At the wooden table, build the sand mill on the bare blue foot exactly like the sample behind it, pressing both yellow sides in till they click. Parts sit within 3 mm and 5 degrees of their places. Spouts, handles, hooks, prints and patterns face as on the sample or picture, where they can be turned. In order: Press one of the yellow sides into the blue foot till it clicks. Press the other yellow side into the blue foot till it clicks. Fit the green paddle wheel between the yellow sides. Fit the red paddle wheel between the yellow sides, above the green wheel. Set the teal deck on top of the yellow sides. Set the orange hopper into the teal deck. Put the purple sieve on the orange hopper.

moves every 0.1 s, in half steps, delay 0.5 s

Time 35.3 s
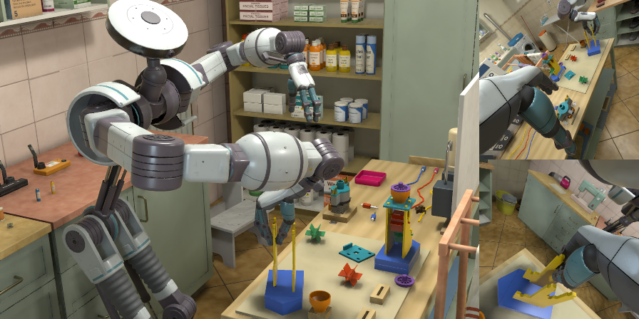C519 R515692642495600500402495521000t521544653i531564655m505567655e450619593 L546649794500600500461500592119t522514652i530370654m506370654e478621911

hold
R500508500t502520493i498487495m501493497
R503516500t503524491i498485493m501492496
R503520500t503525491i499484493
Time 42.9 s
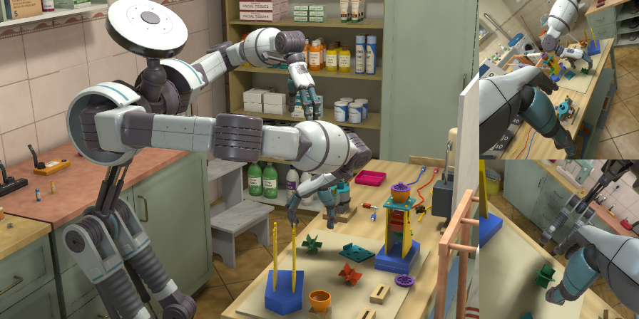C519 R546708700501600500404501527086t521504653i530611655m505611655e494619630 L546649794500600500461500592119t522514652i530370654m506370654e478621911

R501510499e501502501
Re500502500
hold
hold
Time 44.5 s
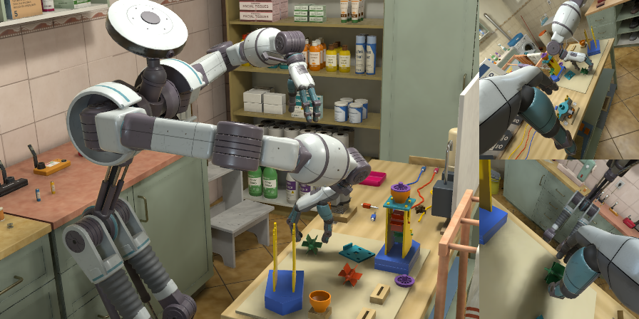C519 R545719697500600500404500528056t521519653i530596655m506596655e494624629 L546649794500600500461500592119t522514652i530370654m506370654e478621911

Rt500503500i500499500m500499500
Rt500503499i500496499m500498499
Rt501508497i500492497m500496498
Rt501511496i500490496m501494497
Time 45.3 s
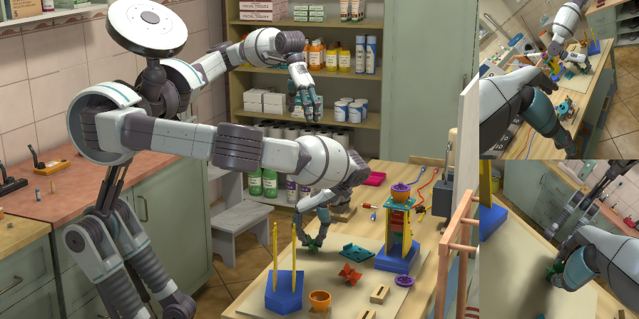C519 R545720697501600500404501528019t522536653i530576655m505576655e494625629 L546649794500600500461500592119t522514652i530370654m506370654e478621911

R501478499i500491497
R504472496499508499500
R511472491499520496500e489480486
R521476481499536493500e480478475
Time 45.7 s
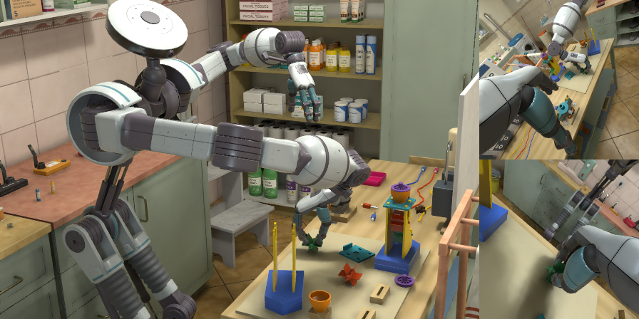C519 R545720697501600500404501528016t522538652i530574654m506574654e493625629 L546649794500600500461500592119t522514652i530370654m506370654e478621911

R529478473496548490500
R532480464493558490500
R536476460491566489500e461476459
R533480454491568489500e460470461
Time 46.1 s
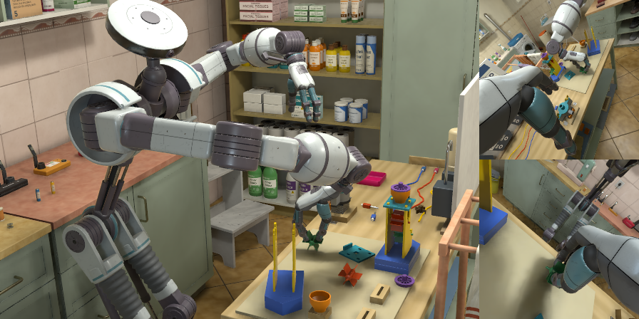C519 R546716696501600500405501531016t522537652i530574654m505574654e492622627 L546649794500600500461500592119t522514652i530370654m506370654e478621911

R532482453489568489500e460466464
R531482452487568490500e461464468
R529482450487568493500e469466475
R529478447486568494500e467456479
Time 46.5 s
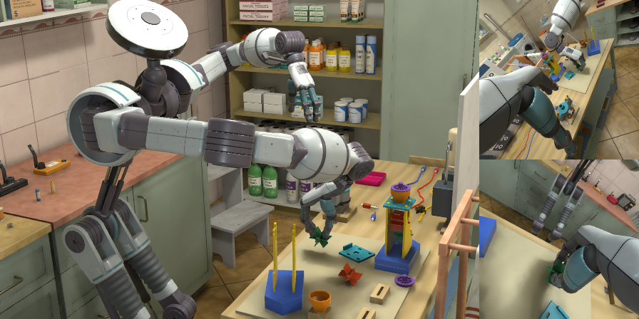C519 R551712691506600495419508557016t522537652i530574654m505574654e488620622 L546649794500600500461500592119t522514652i530370654m506370654e478621911

R523484447484568496500e474458486
R522482446486568497500e474454489
R518482445486568500500e479450496
R515482442484568502500e480452497
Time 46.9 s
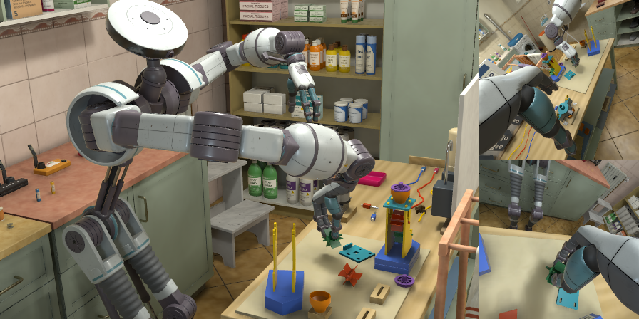C519 R559707680507598482461519590016t522537652i530574654m505574654e479611614 L546649794500600500461500592119t522514652i530370654m506370654e478621911

R515480442484568502500e482470493
R508488441486568506500e484488490
R506484439487568507500e486494489
R504482439487568510500e484502485
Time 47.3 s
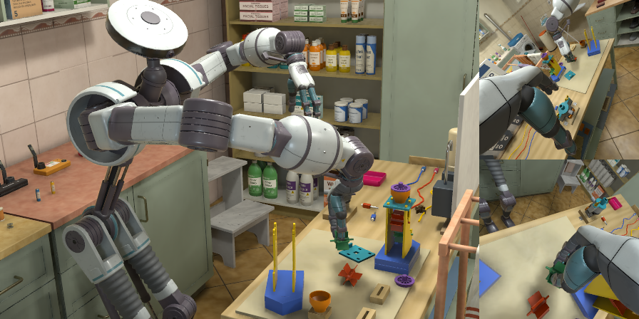C519 R563704670499596472501528596016t522537652i530574654m505574654e475605613 L546649794500600500461500592119t522514652i530370654m506370654e478621911

R497488438489568511500e484508485
R494486438489568511500e486498489
R491486438492568511500e481502485
R485486438493568513500e481502485
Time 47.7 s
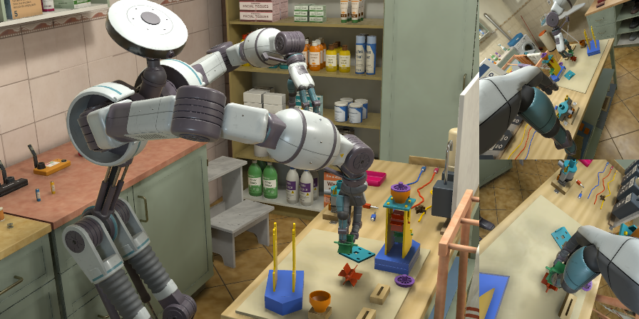C519 R565700658481592467544538581016t522537652i530574654m505574654e472598612 L546650794500600500461500592119t522514652i530370654m506370654e478621911

R478492437494566514500e481502485
R477488438496566516500e476506479
R468492441499568516500t500512497e470512476
R463496444500568517500
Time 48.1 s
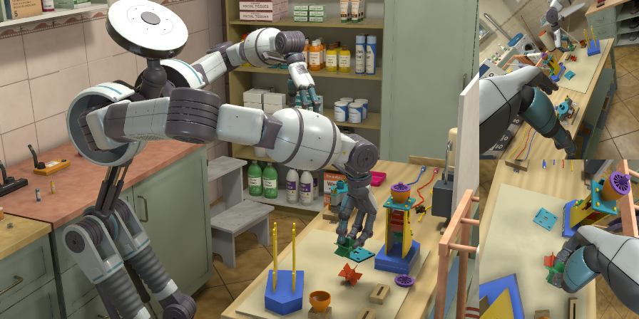C519 R564697646459588475573548549016t522537652i530574654m505574654e469599609 L546649794500600500461500592119t522514652i530370654m506370654e478621911

R461490445502568516500e457508472
R454496450504568516500e453522465
R449498452506568514500
R444498457507566513500
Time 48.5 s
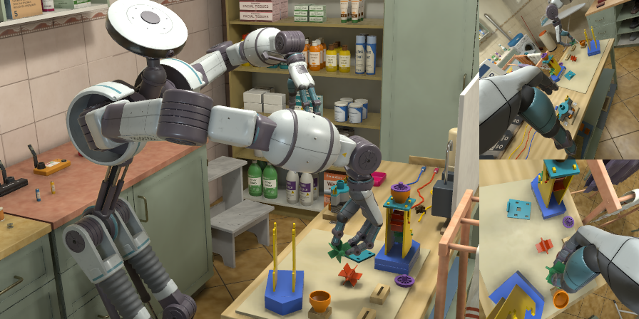C519 R558694633442581500581558505016t522537652i530574654m505574654e463601604 L546650794500600500461500592119t522514652i530370654m506370654e478621911

R442500460509566511500
R437506467511568511500
R433508471513568510500e406528459
R432510478513568510500e399530460
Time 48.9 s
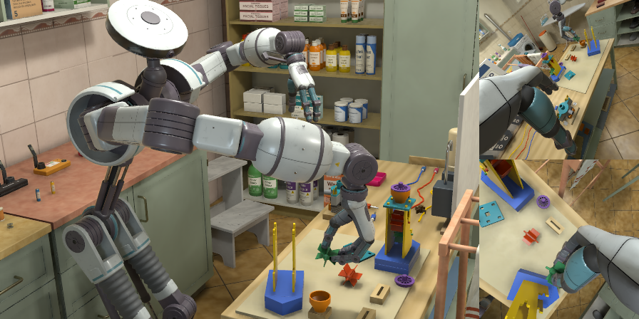C519 R551693624440575527570566473016t522537652i530574654m505574654e456603599 L546650794500600500461500592119t522514652i530370654m506370654e478621911

R431514482514568508500e392528464
R432520492516568504500e389524470
R434524502514566503500e382530474
R446530518514558503500e398542481
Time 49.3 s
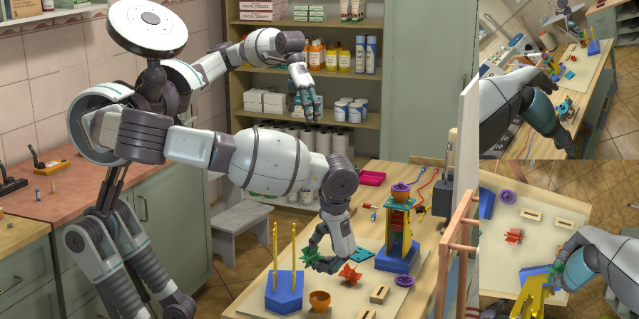C519 R538693617458566562541575448016t522537652i530574654m505574654e436607589 L546649794500600500461500592119t522514652i530370654m506370654e478621911

R462536527513548501500e425542488
R485532533507528501500e463526495
R500526534503510500500
R506522531
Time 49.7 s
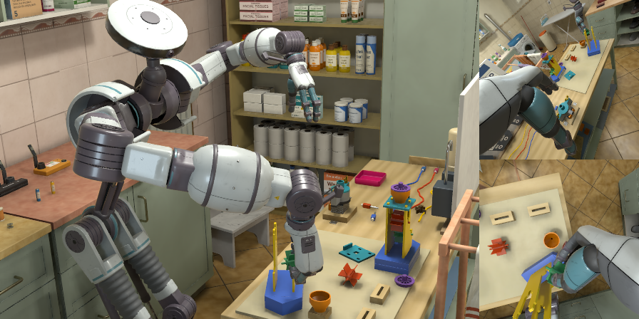C519 R526696615490558581511582443016t521537652i530574654m505574654e413612582 L546649794500600500461500592119t522514652i530370654m506370654e478621911

R504514521
R500506511
hold
hold
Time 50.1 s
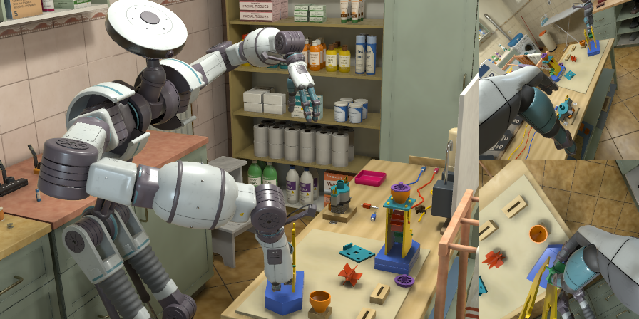C519 R520702620513552584495585448016t521537652i530574654m505574654e404618581 L546649794500600500460500592119t522514652i530370654m506370654e478621911

hold
R501502499500502500500
R501504499501502499500
R499506499
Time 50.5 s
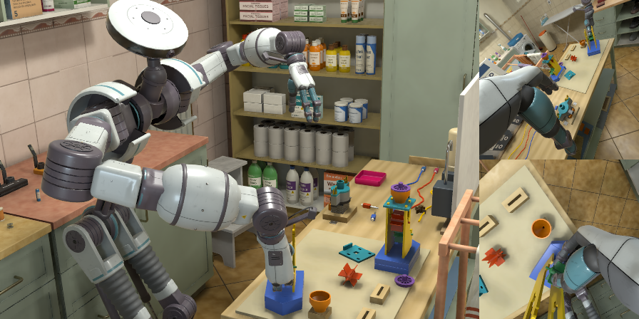C519 R521704624513552584495585448016t521537652i530574654m505574654e405619581 L546649794500600500461500592119t522514652i530370654m506370654e478621911

R499508499
R500514500
R501520499
R500522500
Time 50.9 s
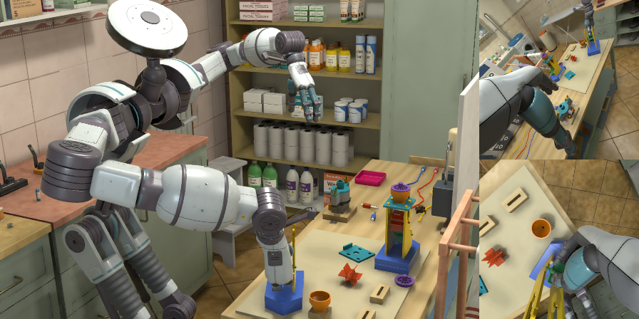C519 R521704624514552584495585448016t521537652i530574654m505574654e405619581 L546649794500600500461500592119t522514652i530370654m506370654e478621911

R500518500
R500512500
R500506500500502500500
R500504500
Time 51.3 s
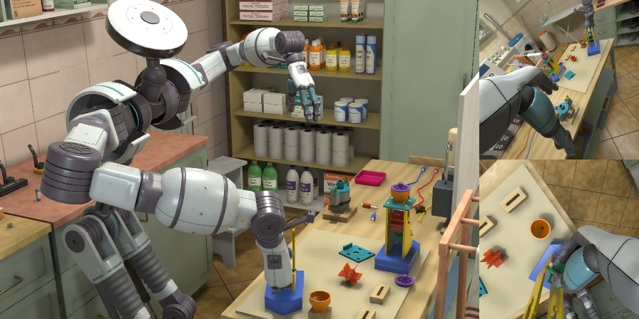C519 R521707624514551585495586449016t521537652i530574654m505574654e404620581 L546649794500600500461500592119t522514652i530370654m506370654e478621911

hold
hold
R500500500t500506499i500496499m500498499
Rt500501500i500500501m500500501
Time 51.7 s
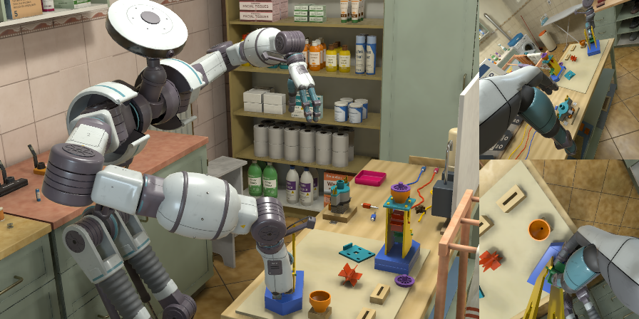C519 R521710624514551585495586449016t521537652i530574654m505574654e405621581 L546649794500600500461500592119t522514652i530370654m506370654e478621911

Rt500499500i500501500m500501500
hold
Rt500499499i500501499m500501499
R501498501t500499500m500502500
Rt500495500i500506500m500506500
R500498497t500490500i500511500m500514500
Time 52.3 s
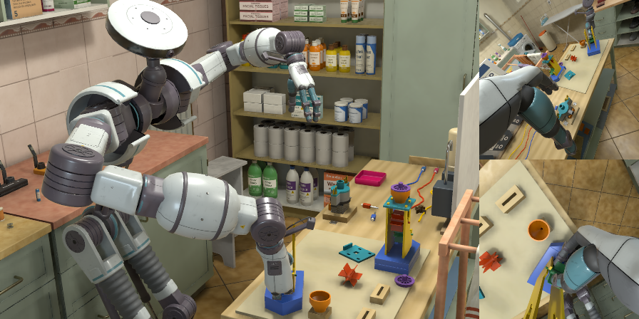C519 R521710624515551585495586449019t521536653i530575655m505575655e405621581 L546649794500600500461500592119t522514652i530370654m506370654e478621911

R497494489t500488501i500513501m500516500
R496486476t500489501i500512500m500513500
R494474460t500489500i500511500m500510500e489490500
R494466446500498500500t500489500i500511500m500509500
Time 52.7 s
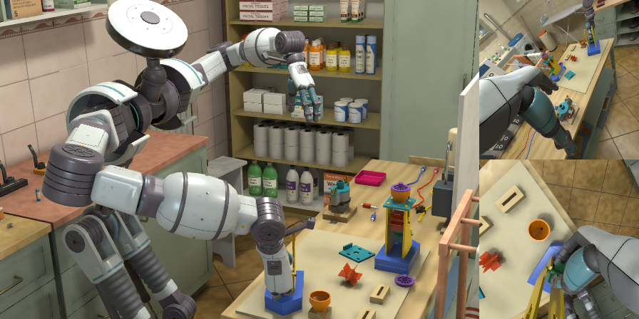C519 R521710624515551585495586449021t521534652i530577654m505576654e405621581 L546649794500600500461500592119t522514652i530370654m506370654e478621911

R501460448493492501500t500489500i500511500m501510500
R509460459486484503500t500489500i500511500m501510500
R535458476479474502500t500489500i500511500m500510500
R555464487475468500500t500493500m500507500e574464511
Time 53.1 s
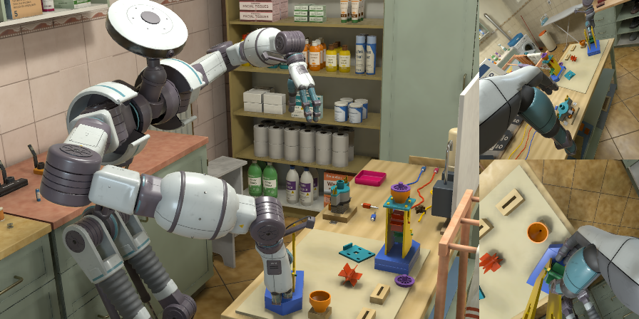C519 R520707619515551585495586449054t521520653i530593655m505595654e403621581 L546649794500600500461500592119t522514652i530370654m506370654e478621911

R578474506467462499500t500498500e602456519
R592482523463458498500e616456527
R599492541459452493500t500502500e621458534
R598502557457450489500e614462538
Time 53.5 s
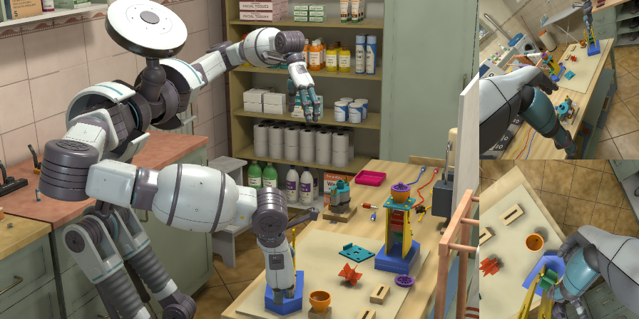C519 R522699610506558581500581442081t521506653i530608655m506607654e406617581 L546649794500600500461500592119t522514652i530370654m506370654e478621911

R591510570459450485500e599468539
R584514577460450481500e587476537
R576518583463450478500e577482536
R566526590464450474500e568486533
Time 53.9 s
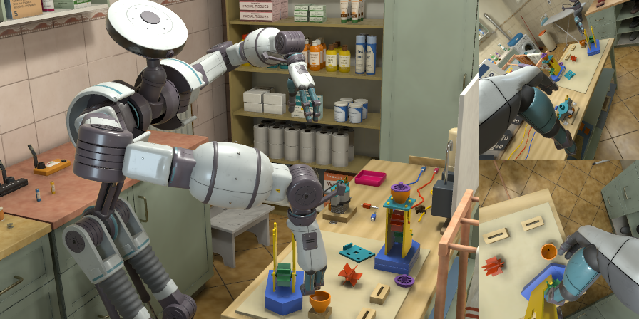C519 R538696613486576564520565427087t521504653i530611655m506611654e428609586 L546649794500600500460500592119t522514652i530370654m506370654e478621911

R556530594467450471500e555492529
R548530594470450468500e548498525
R535530587476456471500
R522528575481462473500
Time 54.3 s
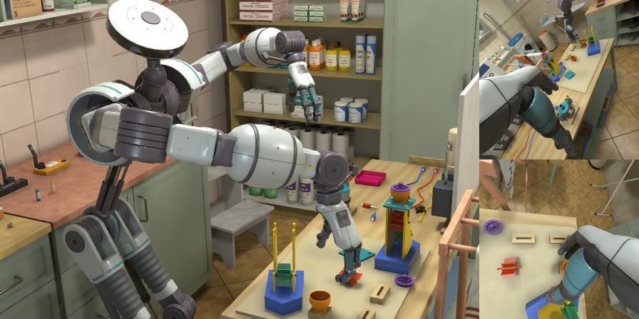C519 R555699626479592534553540425086t521505653i530611655m506611654e447603594 L546649794500600500461500592119t522514652i530370654m506370654e478621911

R509524554488472480500
R499520533496482487500
R497512517499492493500
hold
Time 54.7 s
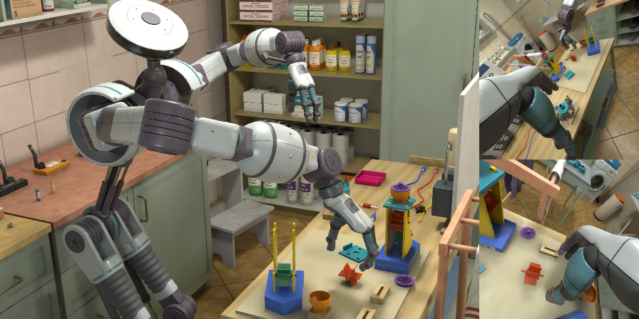C519 R566705643491599507581512442086t521505653i530611655m506611654e457602600 L546650794500600500461500592119t522514652i530370654m506370654e478622911

hold
R500500500
R500502500t501502500i500499500m500498500
R500512500t501505500i500496500m500495500
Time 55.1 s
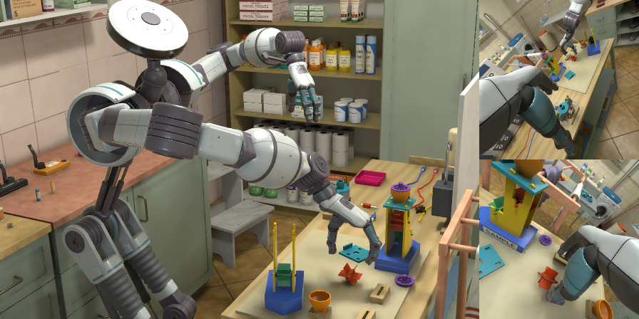C519 R567709650500600500589500454086t521505653i530611655m506611654e459605600 L546649794500600500461500592119t522514652i530370654m506370654e478622911

R500526500t500508500i500493500m500492500e509510503
R500536500t500510500i500490500m500490500
R501540501t500511500i500489500m500489500e504534496
R501536501t500511500i500489500m500489500e501546493
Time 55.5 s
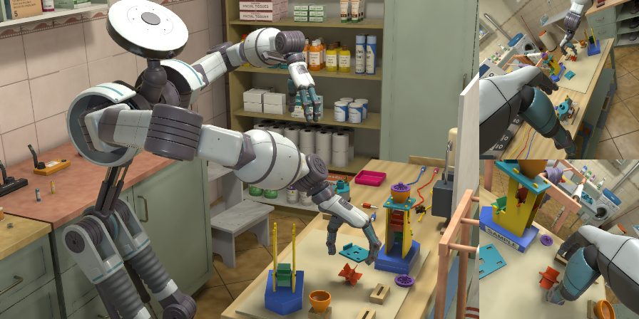C519 R567709651501600500589500454086t521505653i530611655m506611654e459606600 L546649794500600500461500592119t522514652i530370654m506370654e478622911

R500530500t500510500i500489500m500489500e497540492
R499522499t500509500i500489500m500489500
Rt500509500i500489500m500489500
R500502500t500509500i500489500m500489500
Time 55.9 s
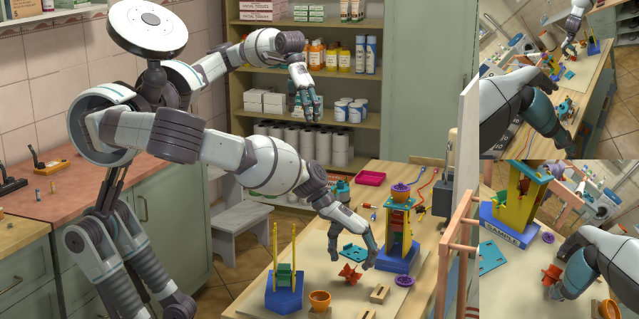C519 R567714651501600500589500454067t521514653i530602655m506601654e460608600 L546649794500600500461500592119t522514652i530370654m506370654e478622911

Rt500510500i500489500m500489500
Rt500510500i500494500m500495500
Rt500506500
Rt500502499i500496499m500499499
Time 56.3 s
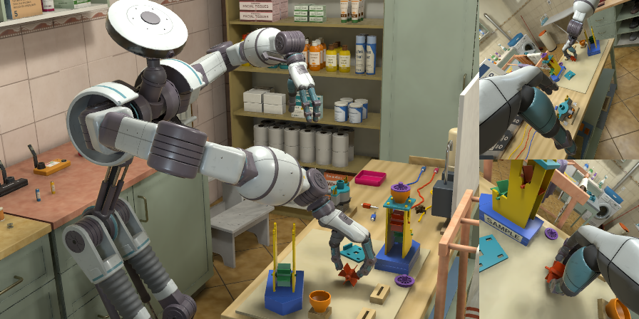C519 R568720650501600500589500454041t522526653i530588655m506587655e460615599 L546649794500600500461500592119t522514652i530370654m506370654e478621911

Rt501506497i500492497m500496498
Rt501510496i500490496m500495497
Rm500496499
Rt501512497i500492498m500496499
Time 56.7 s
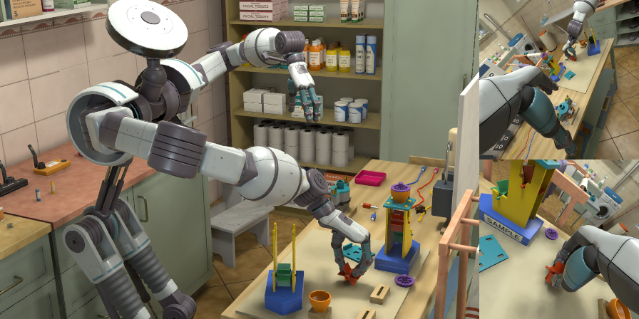C519 R567720650501600500589500454020t522537654i530578655m506577655e460615599 L546649794500600500461500592119t522514652i530370654m506370654e478621911

hold
R500498500t501511498m500496499
R500488500
R500474500501502501500
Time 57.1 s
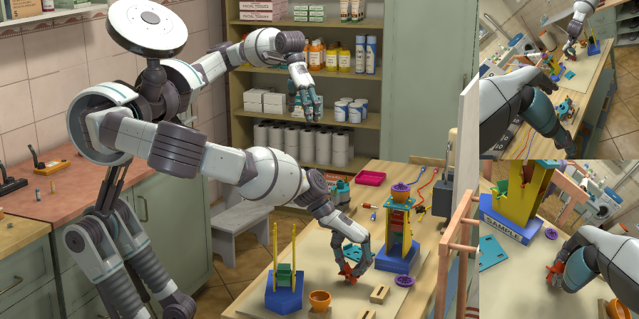C519 R567720651501600500589500454017t522538652i530575654m506575653e460615599 L546649794500600500461500592119t522514652i530370654m506370654e478621911

R500454500503510500500
R497434500501520499500e493464501
R490410499501534499500e494450506
R482392496500544500500e494440509
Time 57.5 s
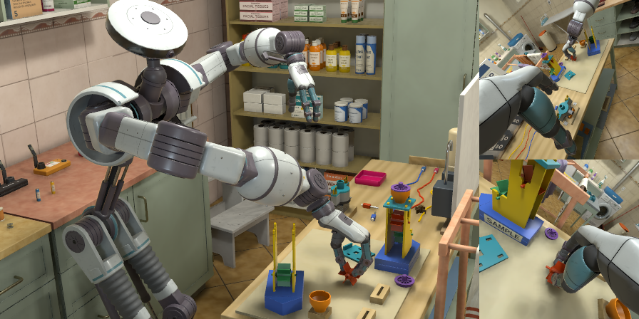C519 R567719650501600500589500454016t522538652i530575654m506575654e460615599 L546649794500600500461500592119t522514652i530370654m506370654e478621911

R467384493501552501500e492440509
R453380491501556501500e485438507 Le500502500
R436384485500558500500e475440503
R421394481500558500500e469448500
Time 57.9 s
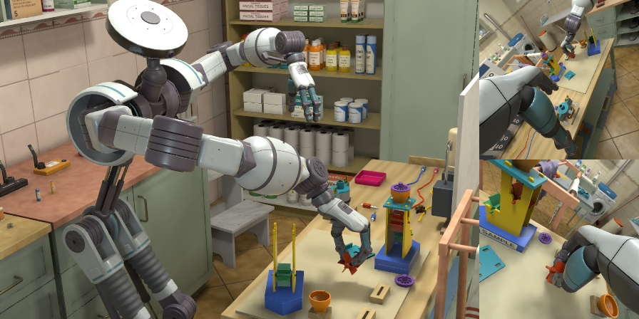C519 R567706650502600502582500442016t522538652i530575654m506575654e458609599 L546649794500600500460500592119t522514652i530370654m506370654e478621911

R405408477501558501500e456452493
R395422476501558501500e449458489
R388446474500556503500e446472484
R388470474500554503500e450488482
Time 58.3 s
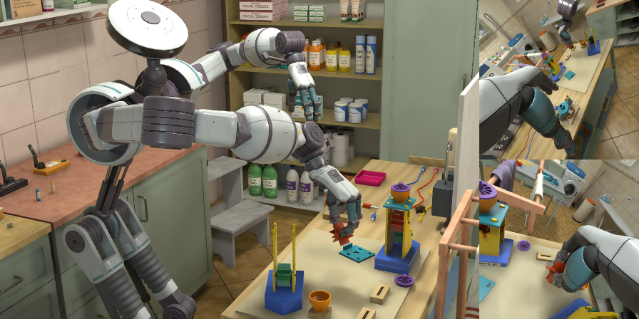C519 R558683648503600503555501416016t522538652i530575654m506575654e454597600 L546649794500600500461500592119t521514652i530370654m506370654e478621911

R409498478499544501500e463500483
R436520485499532501500
R466534492500520503500
R487540496500512503500
